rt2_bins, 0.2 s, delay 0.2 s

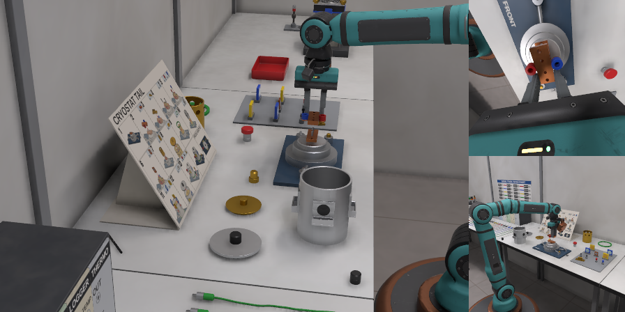R 444 -266 135, 0 1 -100, 94 -34 0, 28. Camera 953 1374 827, -16 -89 -44, -99 17 1

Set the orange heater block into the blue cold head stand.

0 127 128 128 128 128 127 214
